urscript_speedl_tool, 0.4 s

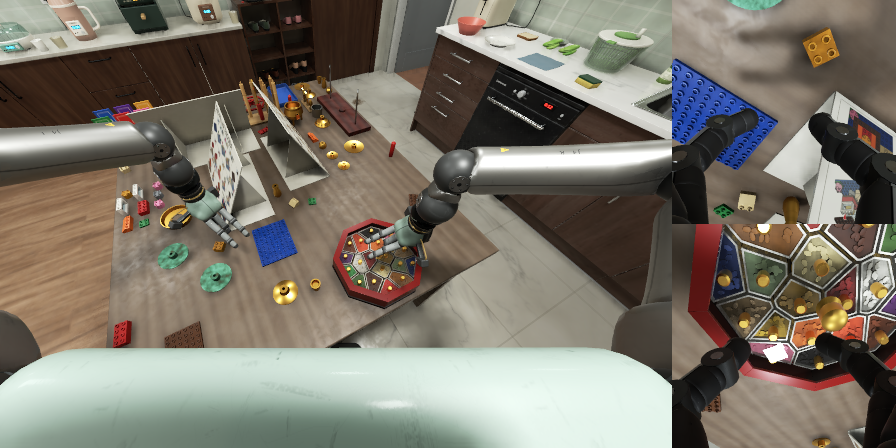R 190 579 316, -5 99 14, -99 -3 -15, 47, tips 0 -34 145, 23 96 134, 0 31 146, -23 95 136. L -367 592 391, 3 100 -1, -83 3 55, 36, tips 0 27 145, 23 -103 129, 0 -26 147, -23 -102 129. Base. Head 0 56. Camera 721, 0 83 56, 100 0 0

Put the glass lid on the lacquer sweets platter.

speedl(in_tool([0.057, -0.278, 0.014, 0.00, 0.22, 0.00]), a=5) # right
rq_move(163) # right
set_thumb([0.000, 0.005, 0.000]) # right
set_index([0.000, 0.005, -0.003]) # right
set_middle([0.000, 0.000, 0.000]) # right
set_ring([0.000, 0.006, -0.006]) # right
speedl(in_tool([-0.001, -0.002, -0.001, 0.00, 0.00, 0.00]), a=5) # left
rq_move(180) # left
set_thumb([0.000, 0.000, 0.000]) # left
set_index([0.000, 0.000, 0.000]) # left
set_middle([0.000, 0.000, 0.000]) # left
set_ring([0.000, 0.000, 0.000]) # left
set_base([0.000, 0.000, 0.000])
set_head([0.00, 0.00])
